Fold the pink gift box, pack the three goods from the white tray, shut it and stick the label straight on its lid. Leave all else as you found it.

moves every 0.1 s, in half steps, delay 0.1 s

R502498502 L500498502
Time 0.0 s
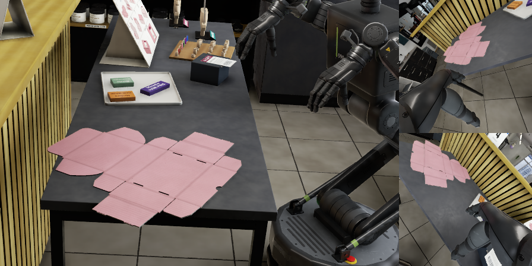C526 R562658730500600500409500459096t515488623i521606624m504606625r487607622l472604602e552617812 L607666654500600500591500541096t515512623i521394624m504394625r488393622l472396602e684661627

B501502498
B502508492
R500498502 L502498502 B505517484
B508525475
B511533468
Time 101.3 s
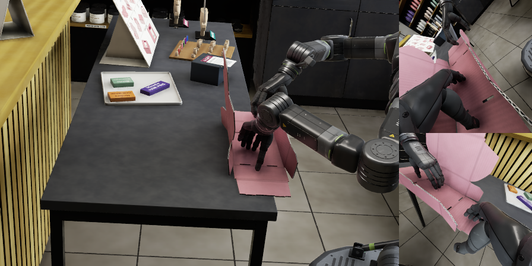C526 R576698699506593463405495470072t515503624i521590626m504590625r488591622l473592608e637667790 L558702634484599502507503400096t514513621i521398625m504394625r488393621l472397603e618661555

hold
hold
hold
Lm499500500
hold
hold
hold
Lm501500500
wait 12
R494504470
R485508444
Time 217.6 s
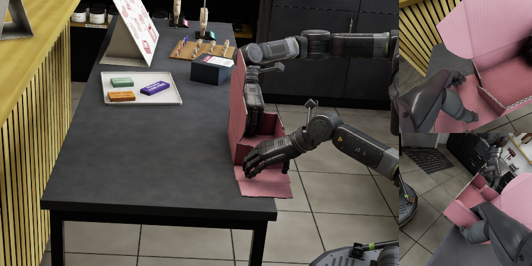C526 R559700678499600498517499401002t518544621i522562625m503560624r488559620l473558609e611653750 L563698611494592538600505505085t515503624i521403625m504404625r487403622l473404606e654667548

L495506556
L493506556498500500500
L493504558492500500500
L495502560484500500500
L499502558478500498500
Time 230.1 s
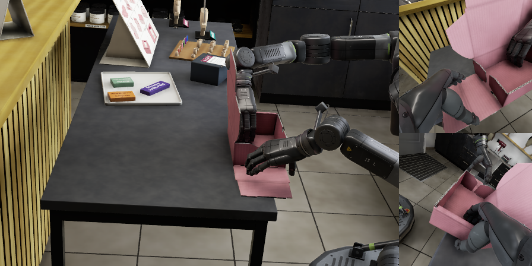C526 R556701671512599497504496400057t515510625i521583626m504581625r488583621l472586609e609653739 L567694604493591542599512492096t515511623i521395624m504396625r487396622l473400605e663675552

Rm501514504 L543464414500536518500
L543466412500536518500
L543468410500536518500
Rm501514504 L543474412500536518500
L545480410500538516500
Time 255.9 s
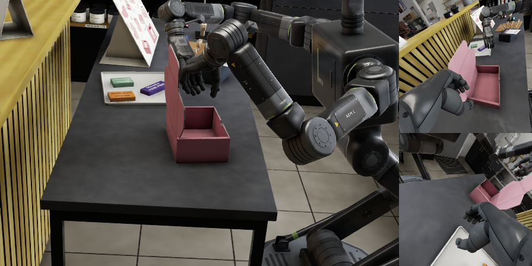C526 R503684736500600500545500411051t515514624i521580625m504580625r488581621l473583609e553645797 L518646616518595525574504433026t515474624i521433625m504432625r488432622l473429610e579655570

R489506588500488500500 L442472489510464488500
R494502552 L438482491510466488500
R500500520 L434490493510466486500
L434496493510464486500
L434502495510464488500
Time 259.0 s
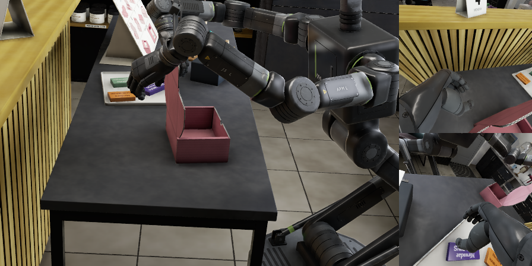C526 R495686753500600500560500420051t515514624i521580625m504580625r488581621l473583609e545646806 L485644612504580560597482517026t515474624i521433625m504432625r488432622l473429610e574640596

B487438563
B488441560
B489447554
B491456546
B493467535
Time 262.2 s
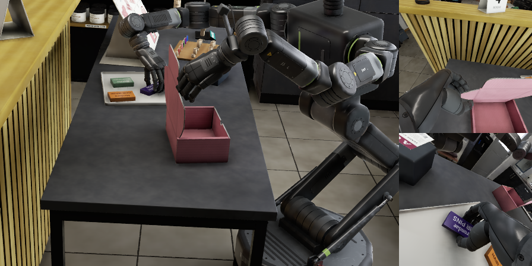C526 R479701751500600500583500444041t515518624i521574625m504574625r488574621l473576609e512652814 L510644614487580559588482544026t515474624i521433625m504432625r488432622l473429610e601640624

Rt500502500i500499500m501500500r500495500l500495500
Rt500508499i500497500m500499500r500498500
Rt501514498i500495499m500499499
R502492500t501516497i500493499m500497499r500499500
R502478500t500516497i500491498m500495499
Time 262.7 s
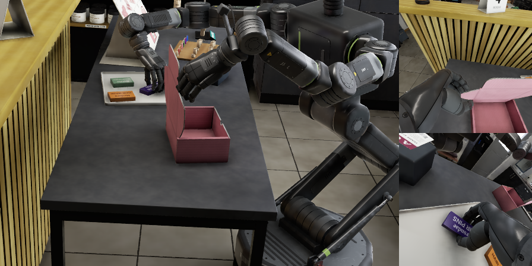C526 R479701751500600500583500444038t516519625i521572626m504572625r487571622l473570609e512652814 L510644614487580559588482544026t515474624i521433625m504432625r488432622l473429610e601640624

R512468482500504500500m500494499l500498500
R526468452500512502500i499490498r500497499e496490492
R539472424500520502500e494490486
R547470410500524500500e492492480
R551468406498524500500e490494474
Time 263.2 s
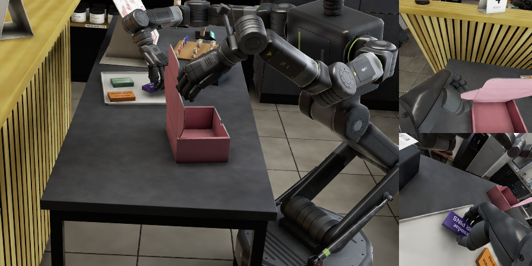C526 R483695743500600501578501438036t516520625i521572626m504571625r487571622l473568609e512650813 L510644614487580559588482544026t515474624i521433625m504432625r488432622l473429610e601640624

R551468404498524500500e490496470
R551466404498524500500e488490462
R551466404500524500500e488488458
R551466404500526500500e488486452
R549468406500526500500e488486448
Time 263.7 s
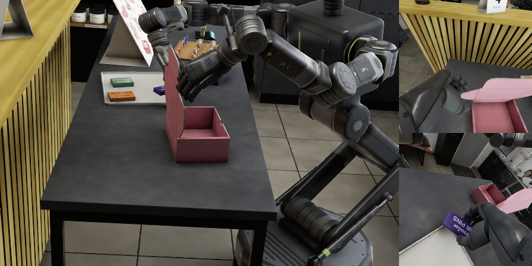C526 R496687718500600500563500422036t516520625i521571626m504571625r487571622l473568609e509647804 L510644614487580559588482544026t515474624i521433625m504432625r488432622l473429610e601640624

R549468404498526500500e487484440
R549468402498524500500t499515497i500491498e489482434
R547468402498524500500e493478428
R543472402500526500500e497476424
R535476400500526500500e501476416
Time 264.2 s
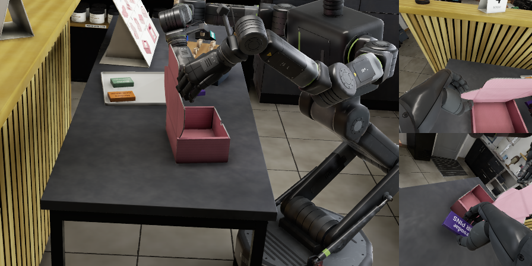C526 R508680693500600500544500410036t515520625i521571625m504571625r487571622l473568609e506643789 L510644613487580559588482544026t515474624i521433625m504432625r488432622l473429610e601640624

R529482396498526500500e505480408
R517490392498526500500e511484404
R501504392498524502500e517490402
R491508418500518502500
R494504460498510500500 L502496504
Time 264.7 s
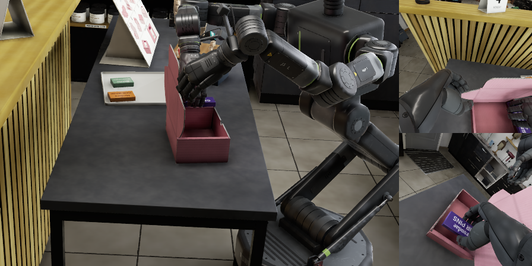C526 R514677666500600500523500403036t515520625i521571625m504571625r487571622l473568609e509637766 L511644613487580559588482544026t515474624i521433625m504432625r488432622l473429610e601640624

R496500494498504500500
hold
hold
Rt498515497
hold
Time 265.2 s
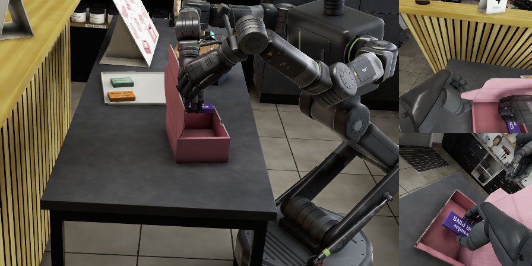C526 R513678661500600500519500402036t515520625i521571625m504571625r487571622l473568609e510637761 L511644614487580559588482544026t515474624i521433625m504432625r488432622l473429610e601640624

hold
R500498504
hold
hold
hold
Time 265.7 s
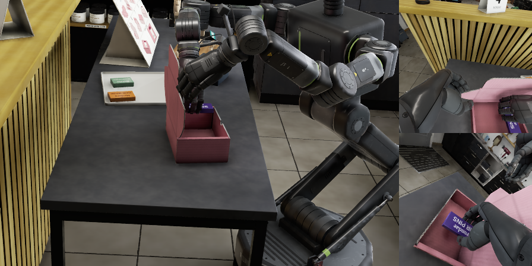C526 R513678661500600500519500402036t514520625i521571625m504571625r487571622l473568609e510638761 L511644613487580559588482544026t515474624i521433625m504432625r488432622l473429610e601640624

R500516502
R500538502
R500562502
R500570502
R502574502
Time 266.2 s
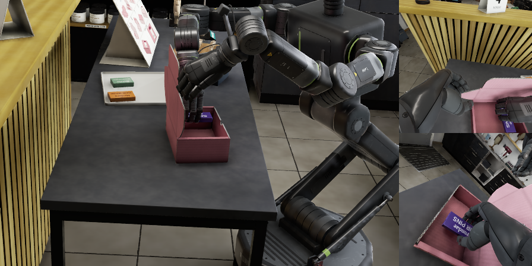C526 R513687660500600500519500402036t514520625i521571625m504571625r487571622l473568609e510642761 L511644613487580559588482544026t515474624i521433625m504432625r488432622l473429610e601640624

R502568502e502532498
R502550502
R500526502
R500510502t500515497
hold
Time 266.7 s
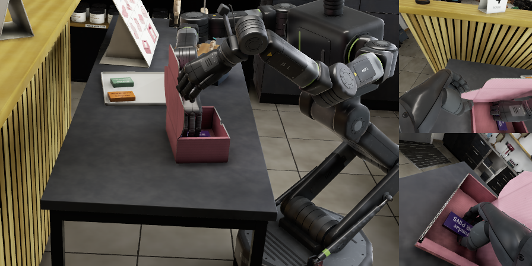C526 R513701660500600500519500402036t514520625i521571625m504571625r487571622l473568609e510649762 L511644613487580559588482544026t515474624i521433625m504432625r488432622l473429610e601640624

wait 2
Rt500508498i500496499m500498499r500499500
Rt499500500i500500501m500499500r500499500
Rt500499500i500501500m500501500r500501500l500501500
Rt500499500i500502500m500502500r500502500l500502500
Rt500499500i500503500m500503500r500503500l500503500
Rt500498500i500503500m500503500r500503500l500504500
Rt500497500i500504500m500503500r500503500
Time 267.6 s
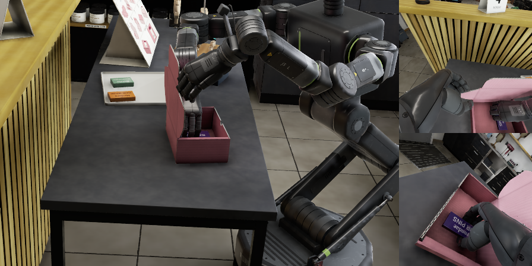C526 R513701660500600500519500402041t514517625i521573626m504574625r487574622l473570609e510649762 L511644613487580559588482544026t515474624i521433625m504432625r488432622l473429610e601640624

Rt500498500
Ri500503500
hold
R502492502
R502482502
R502462502t500501500i500499500l500503500
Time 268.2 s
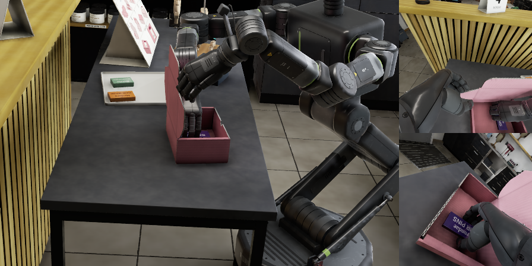C526 R513701660500600500519500402047t514515625i521577626m504576625r487576622l473572609e510649762 L511644613487580559588482544026t515474624i521433625m504432625r488432622l473429610e601640624

R500440502t501502500l500506500
R500424502
R502412502e500454496
R502426502
R502460502t500501500
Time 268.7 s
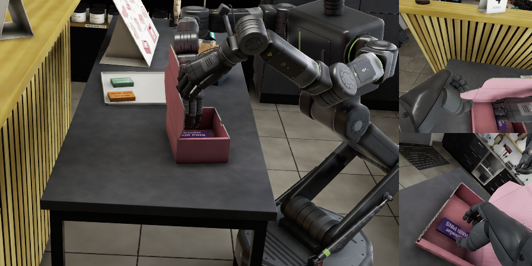C526 R513686660500600500519500402045t515517625i521576626m504576625r487576622l473578609e510642762 L511644613487580559588482544026t515474624i521433625m504432625r488432622l473429610e601640624

R502490502
hold
hold
R498486538500496500500t500498500i500502500m500502500r500503500l500503500
R497476576500492500500t500492500i500508500m500508500r500509500l500508500
R493472604500488500500t500487500i500513500m500513500r500513500l500510500
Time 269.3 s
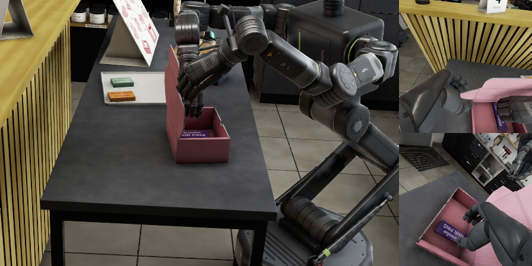C526 R513681662500600500520500402044t515517625i521577626m504577625r487577622l473579609e509639763 L511644613487580559588482544026t515474624i521433625m504432625r488432622l473429610e601640624

R493478610500486500500
R487486612500488500500e495502596
R481496612502488500500l500503499e501504598
R471504610e505510592
R459512604e511516590
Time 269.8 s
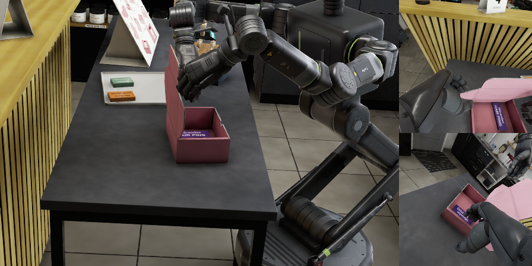C526 R509676689499600500530500405070t515505625i521589626m504589625r487589622l473589609e507639788 L511644614487580559588482544026t515474624i521433625m504432625r488432622l473429610e601640624

R441516595e513516574
R425514581e512514554
R413518567e506514528
R405516555e502512508
R400516547e498510492
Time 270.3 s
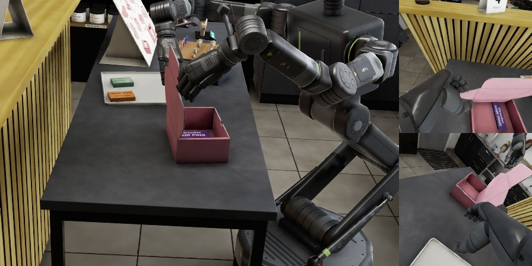C526 R493680712500600500531500405070t515504625i521590626m504589625r487589622l473592608e509643806 L511644614487580559588482544026t515474624i521433625m504432625r488432622l473429610e601640624

R396516543e496508480
R398520541e492508466
R398518539e490506454
R400518537e489502440
R406518533
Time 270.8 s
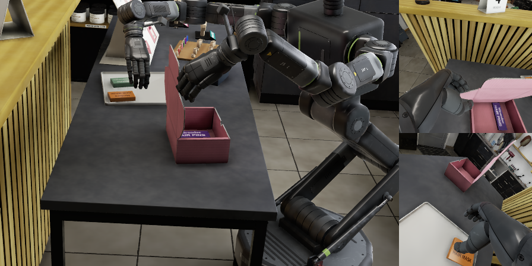C526 R466685723500600500531500405070t515504625i521590626m504589625r487589622l473592608e508645800 L510644614487580559588482544026t515474624i521433625m504432625r488432622l473429610e601640624

R438512523
hold
R498498502
hold
hold
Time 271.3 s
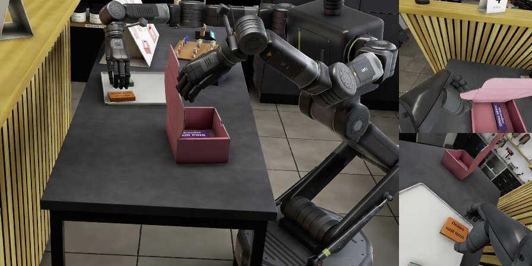C526 R453688727500600500531500405070t515504625i521590626m504589625r487589622l473592608e507645790 L510644614487580559588482544026t515474624i521433625m504432625r488432622l473429610e601640624

hold
hold
R504496498
hold
hold
R504496500
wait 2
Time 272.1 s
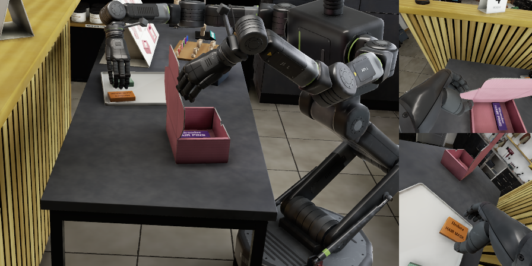C526 R453688727500600500531501405070t515504625i521590626m504589625r487589622l473592608e507645790 L510644614487580559588482544026t515474624i521433625m504432625r488432622l473429610e601640624

R504522500
R506544498498500500500
R506554498
R504542498
R504532500
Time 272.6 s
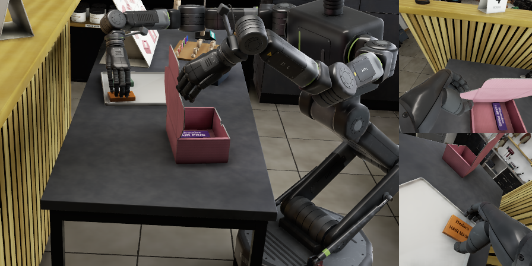C526 R453697727500600500531500405070t515504625i521590626m504589625r487589622l473592608e507649791 L510644614487580559588482544026t515474624i521433625m504432625r488432622l473429610e601640624

R504522500
R504510500
hold
hold
Rt500504500i500496500m500495500r500495500l500493501
hold
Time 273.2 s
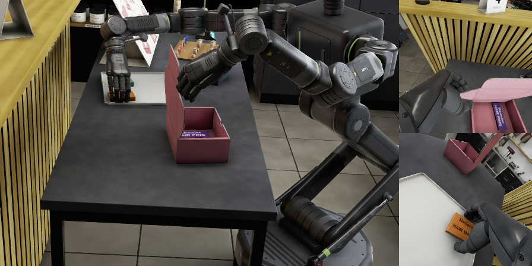C526 R453701727500600499531500405070t515504625i521589626m504589625r487589622l473592608e507651790 L511644614487580559588482544026t515474624i521433625m504432625r488432622l473429610e601640624

Rt500504500i500496500l500493501
Rt500504500i500496500m500495500r500495500l500495500
Rt500504500i500496500m500495500r500495500l500496500
Rt500504500i500496500m500495500r500495500l500496500
Rt500504500i500495500m500495500r500495500l500496500
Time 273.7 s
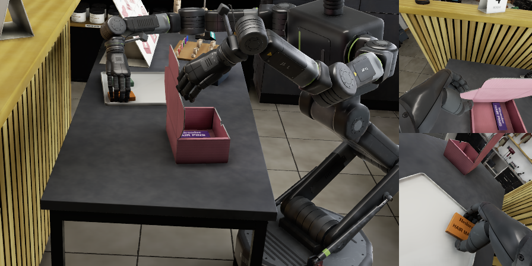C526 R453701727500600500531500405057t515510625i521583626m504582625r487581622l473581609e507651790 L511644614487580559588482544026t515474624i521433625m504432625r488432622l473429610e601640624

Rt500504500i500495500m500495500r500495500l500496500
Rt500504500i500495500m500495500r500495500l500496500
Rt500499500i500495500m501500500r501500500l500496500
Ri500495500m500501500l500496500
Rt500504500i500499500m500499500r500499500l500498500
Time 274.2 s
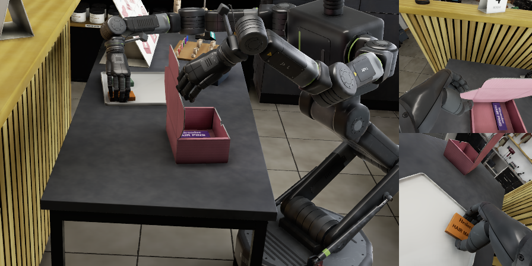C526 R453701727500600500531500405053t515510625i521578626m504578625r487577622l473575609e507651790 L511644614487580559588482544026t515474624i521433625m504432625r488432622l473429610e601640624

Rt501511499i500497499m500497499
Rt501517498i500494499m500495499
R502492500i500493499r500498499
R502478500t500516498i500491499m500494499r501497499l500499500
R520468496
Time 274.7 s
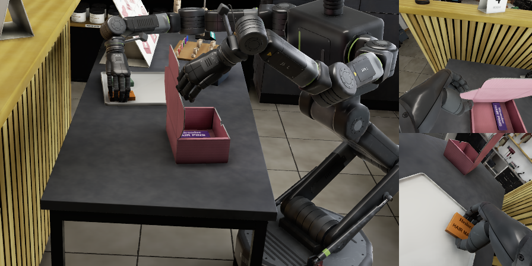C526 R453700727500600500531500405050t516513624i521578625m504577625r487577622l473573609e507651790 L510644614487580559588482544026t515474624i521433625m504432625r488432622l473429610e601640624

R552464488e504486546
R582464481r500498500e509486566
R596464475
R600466471
R600464465
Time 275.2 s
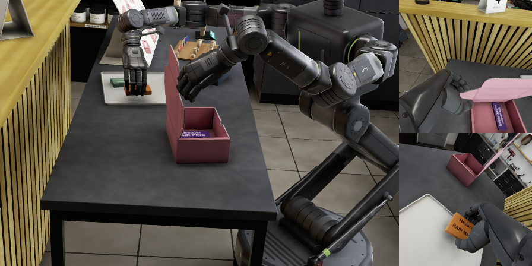C526 R469692723499600500531500405049t516513624i521577625m504577625r488577622l473573609e508648802 L511644614487580559588482544026t515474624i521433625m504432625r488432622l473429610e601640624

R600464461
R598466457
R596468451e498482494
R591468443
R583470433
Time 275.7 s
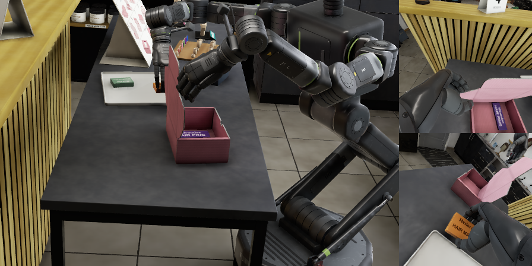C526 R494684712499600500531500405049t516513624i521577625m504577625r488577622l473573609e509645807 L511644614487580559588482544026t515474624i521433625m504432625r488432622l473429610e601640624

R575474425500502498500
R565476415500504500500e487482432
R553478408500506500500e487478418
R541480402498506500500e491482408
R531486398498506500500e497488402
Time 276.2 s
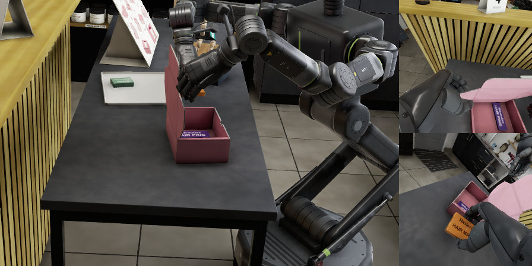C526 R511678691500600500528500404049t516513624i521577625m504577625r488577622l473573609e507640792 L511644614487580559588482544026t515474624i521433625m504432625r488432622l473429610e601640624

R525486394498506500500e505486398
R521492396500506500500
R515496396500506500500
R513500394498508500500
R513502392498508502500t499515498
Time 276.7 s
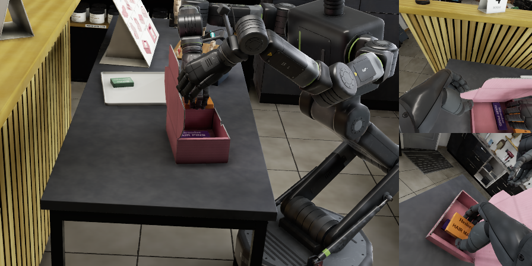C526 R516676664501600500523500403049t516513624i521577625m504577625r488577622l473573609e509637766 L511644614487580559588482544026t515474624i521433625m504432625r488432622l473429610e601640624

R513506394498506502500e541498392
R511506420498504502500
R506502460
hold
hold
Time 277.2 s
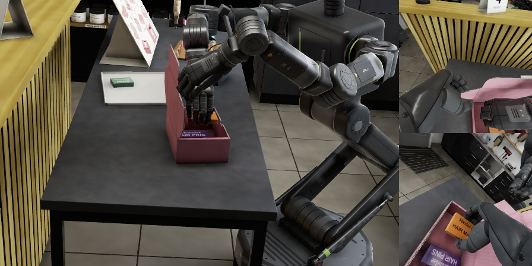C526 R519678644500600500519500402049t515513624i521577625m504577625r488577622l473573609e517637745 L511644613487580559588482544026t515474624i521433625m504432625r488432622l473429610e601640624

hold
hold
hold
R500498504
R498498506
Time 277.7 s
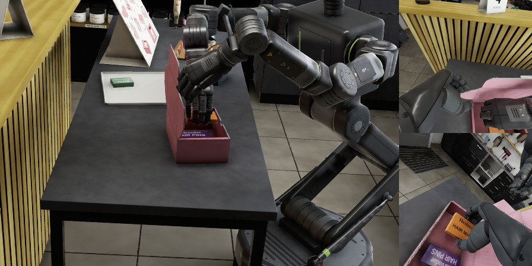C526 R519678644500600499519500402049t515513624i521577625m504577625r488577622l473573609e517637745 L511644613487580559588482544026t515474624i521433625m504432625r488432622l473429610e601640624

hold
hold
hold
R502516498500502500500
R502538492
R502560494
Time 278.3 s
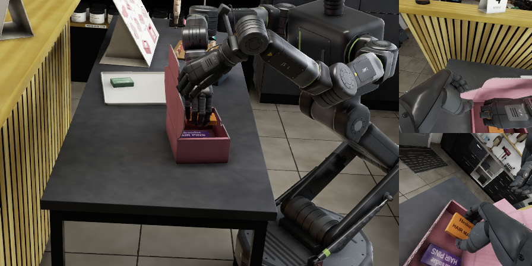C526 R518680644500600500518500402049t515513624i521577625m504577625r488577622l473573609e517638745 L511644613487580559588482544026t515474624i521433625m504432625r488432622l473429610e601640624

R502570498
R502576502e500538498
R502570504
R500550504
R500526504
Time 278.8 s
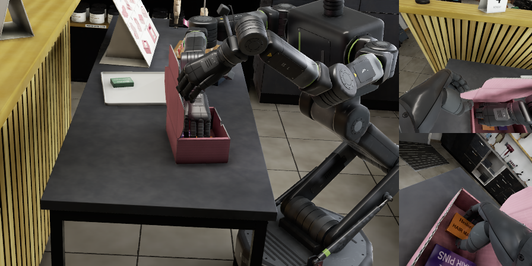C526 R519699643500600500518500402049t515513624i521577625m504577625r488577622l473573609e517647744 L511644613487580559588482544026t515474624i521433625m504432625r488432622l473429610e601641624

R500510502
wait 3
Rt500508500i500496500m500497500r500499500
Rt500501500i500501500m500500501r500500501
Rt500499500m500501500r500501500l500501500
Rt500499500i500502500m500502500r500502500l500502500
Rt500499500i500502500m500503500r500503499l500503500
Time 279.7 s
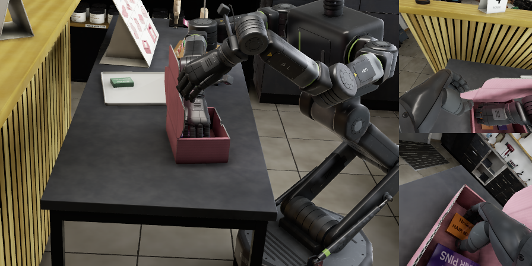C526 R518701643500600499518499402052t515510624i521578625m504577626r487577622l473573609e517649744 L511644613487580559588482544026t515474624i521433625m504432625r488432622l473429610e601640624

Rt500498500i500503500m500504500r500503500l500504500
R502498504t500497500i500504500m500504500r500503500
Rt500498500m500504500
Rt500500499i500501500m500503500
Rt500501500
R502492502
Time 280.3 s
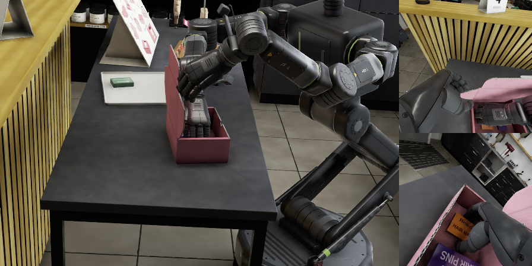C526 R518701643500600499518500402059t515508624i521582625m504582625r487581622l473577609e517649744 L511644613487580559588482544026t515474624i521433625m504432625r488432622l473429610e601640624

R502480502
R502460502i500501500m500501500r500502500l500503500
R500440502t500501500m501500500l500506500
R500424504m500499500l500506500
R500412504t500502500m500499500l500505500e502454494
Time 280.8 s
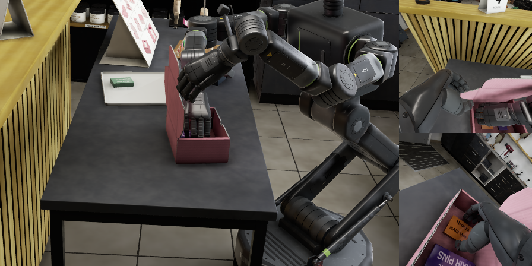C526 R519694643500600500518500402059t515509624i521582625m504584625r487583622l473580609e517646744 L511644613487580559588482544026t515474624i521433625m504432625r488432622l473429610e601640624

R502428504e504460494
R502458502
hold
hold
hold
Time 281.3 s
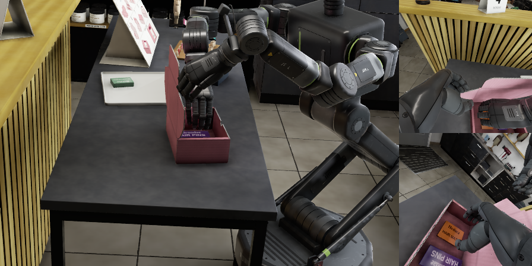C526 R519681643500600500518500402057t515510624i521583625m504583625r487583622l473585609e517639744 L511644613487580559588482544026t515474624i521433625m504432625r488432622l473429610e601640624

R496492542500498500500t500497500i500503500m500503500r500503500l500503500
R493488580i500504500m500504500r500504500l500502500
R485484608500496500500l500503500
R485488614e465498604
R483490616500496498500t500499500e473498606
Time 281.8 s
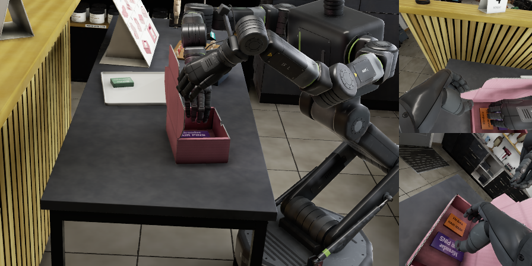C526 R517679655499600499520500402063t515508624i521586626m504586625r487587622l473588609e511639757 L511644613487580559588482544026t515474624i521433625m504432625r488432622l473429610e601640624

R481492616500496498500e481502606
R477496616502494500500e489508604
R473500614502494500500e495512602
R465500612e501512600
R459502608502496498500e507514594
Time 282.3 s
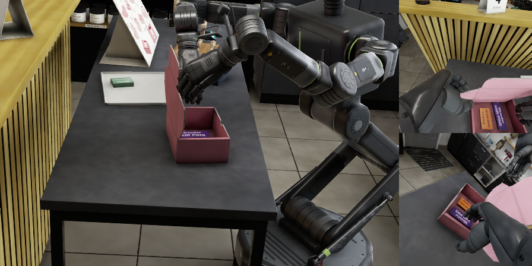C526 R511678684499600499524500403064t515507624i521587625m504587625r487587622l473589609e506639785 L511644614487580559588482544026t515474624i521433625m504432625r488432622l473429610e601640624

R453506606502496498500e513514588
R447508604500494500500e517514582
R441508601e517512568
R437510597502496500500e517512556
R431510591502496500500e516510546
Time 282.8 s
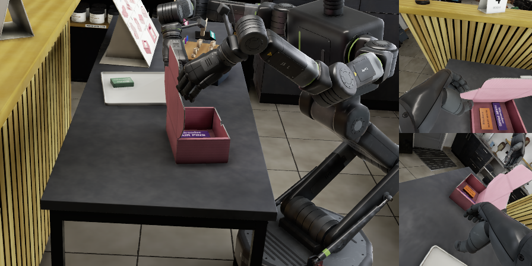C526 R498680711500600499527499404064t515507624i521587625m504587625r487587622l473589609e510643808 L511644614487580559588482544026t515474624i521433625m504432625r488432622l473429610e601640624

R427510587500496500500e514508536
R425514585500496500500e510506526
R423512581502496500500
R421512579502496500500
R419512577500496500500
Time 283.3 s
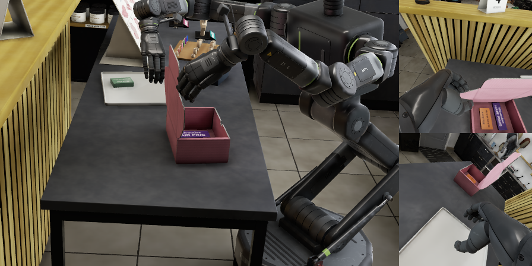C526 R478684734500600500531500405064t515507624i521587625m504587625r487587622l473589609e513645817 L510644614487580559588482544026t515474624i521433625m504432625r488432622l473429610e601640624

R417514579500496500500
R417512577502494502500
R419512573e482494454
R423510569502496502500e477490438
R450504544e484492450
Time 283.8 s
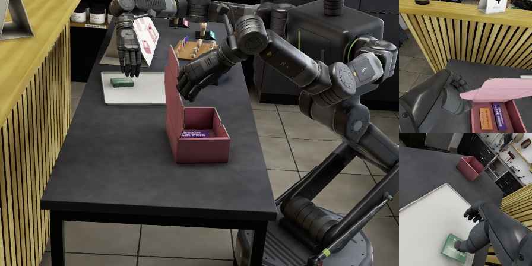C526 R456687753501600500535499406064t515507624i521587625m504587625r487587622l473589609e511646812 L510644614487580559588482544026t515474624i521433625m504432625r488432622l473429610e601640624

R482500518
hold
hold
hold
R502496498500500500500
